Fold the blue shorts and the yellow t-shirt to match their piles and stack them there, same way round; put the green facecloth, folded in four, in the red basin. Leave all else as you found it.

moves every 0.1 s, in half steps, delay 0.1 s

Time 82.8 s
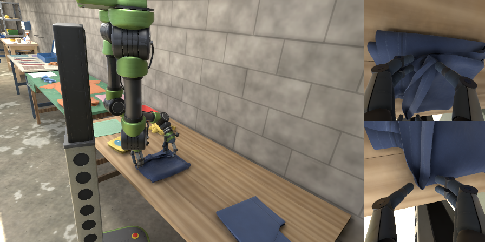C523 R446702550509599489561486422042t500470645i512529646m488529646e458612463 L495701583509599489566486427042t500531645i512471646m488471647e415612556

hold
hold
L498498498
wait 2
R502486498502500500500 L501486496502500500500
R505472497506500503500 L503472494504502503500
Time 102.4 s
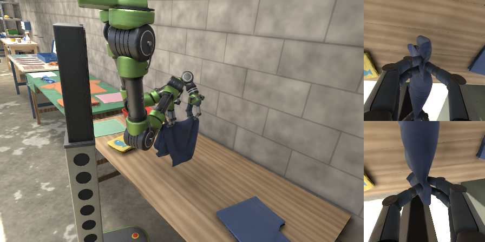C523 R491631544508599491564488424003t500491642i512511645m488512645e463611465 L527631573503600496565495424002t500508641i512489645m488488645e438610564

R552494520 L536496514
R553494520507500497500 L538496516
R556494519507500497500 L538496516
R556496517507500497500 L538496516
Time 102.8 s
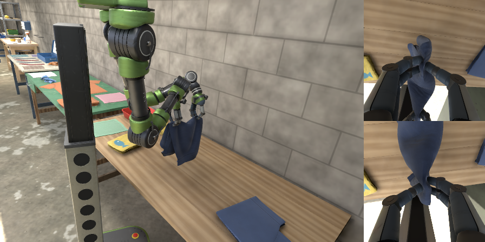C523 R499631547509599494564490424003t500491642i512511645m488512645e466611469 L533631575503600497565496424002t500508641i512489645m488488645e443609566

R556494515507498495500 L538494514502498498500
R554494515 L538494514
R553494512505500495500 L538494514
R553494510505500495500t500520489 L538494514
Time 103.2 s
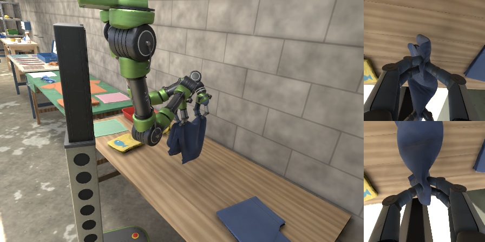C523 R508630550510599497564491424003t500491642i512511645m488512645e470610472 L539631578504600498566496425002t500508641i512489645m488488645e448607568

R551494508505500495500 L538494514
R551494508505500493500 L538494514502500498500
R550494506505498493500 L538494514
R550494504505498493500 L538494514502498498500
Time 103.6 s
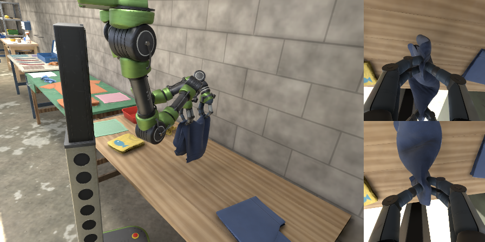C523 R516630552513599499564491423003t500491642i512511645m488512645e473609475 L546630580504600498566496425002t500508641i512489645m488488645e454605569

R551494500504496490500 L538494514
R551494498502494490500 L538494514
R552494494500490488500 L538494514501498496500
R554494492498488486500 L537494512
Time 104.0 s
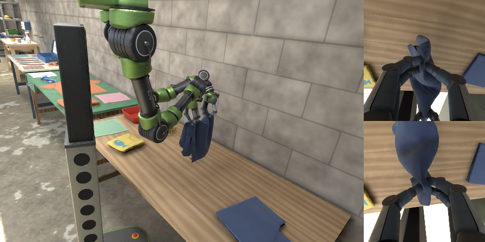C523 R524629552517599501565490425003t500491642i512511645m488512645e476608477 L552630583504600499566496425002t500508641i512489645m488488645e459602571

R554494490497486483500 L537492512
R555494486495484481500 L537492512502498498500
R553494484493482481500 L541492512503496496500
R553494484493482481500 L541492512503494496500
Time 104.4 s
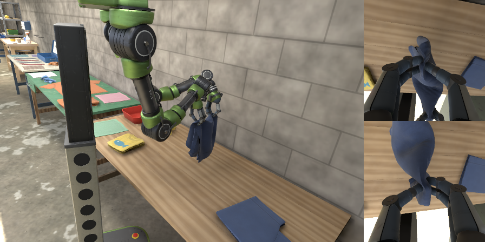C523 R533628551525597501569483430003t500491642i512511645m488512645e479607479 L558629585506600499567496426002t500508641i512489645m488488645e463600573

R538494488 L531494509
R522496491497492491500 L517496505500496498500
hold
hold
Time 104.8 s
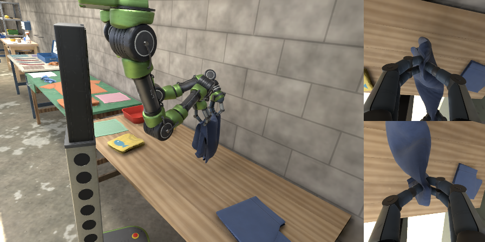C523 R540628549532595500572476435003t500491642i512511645m488511645e481606480 L563629587507600500569495428002t500508641i512489645m488488645e467597574

hold
hold
hold
hold
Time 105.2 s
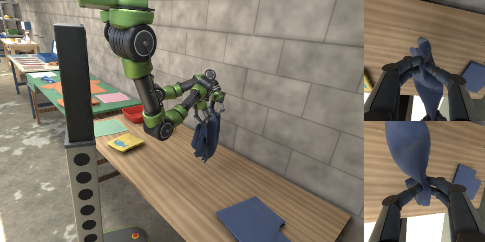C523 R540628549532595500573476436003t500491642i512511645m488511645e481606480 L563629587507600500569495428002t500508641i512489645m488488645e467597574

L496496497
hold
hold
hold
